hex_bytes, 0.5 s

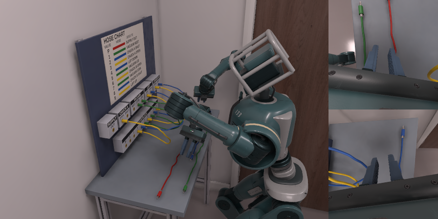R 189 646 1410, -5 78 63, 99 11 -5, 22. L 62 718 987, -42 77 -48, -81 -8 58, 23. Base. Camera 1618, -2 44 90, 100 5 0

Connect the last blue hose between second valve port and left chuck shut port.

925AE6D2859F8CC970CBB4ED7E4704A3B8B76A6CB7800800800
